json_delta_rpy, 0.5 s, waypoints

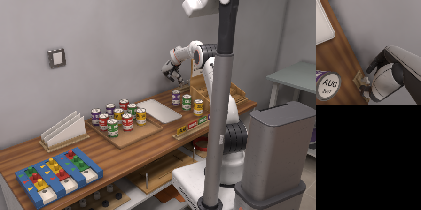R 869 -210 119, 18 -57 -80, 94 34 -3, 28, tips 22 32 176, 21 100 178, 9 62 105, -14 57 94, -31 55 85. Base. Camera -710 670 820, 81 -39 -44, -43 -90 0

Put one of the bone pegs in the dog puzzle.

{"arm": {"position": {"x": 86.9, "y": -84.3, "z": -31.7}, "rotation": {"roll": -6.8, "pitch": -4.4, "yaw": -4.6}, "thumb": {"thumb_x": 0.1, "thumb_y": 0.0, "thumb_z": 0.0}, "index": {"index_x": -0.2, "index_y": -0.6, "index_z": -0.1}, "middle": {"middle_x": -0.1, "middle_y": 0.2, "middle_z": 0.3}, "ring": {"ring_x": 0.0, "ring_y": 0.0, "ring_z": -0.2}, "little": {"little_x": 0.3, "little_y": 0.0, "little_z": -0.4}}, "base": {"forward": 0.0, "left": 0.1, "turn_left": 0.0}}
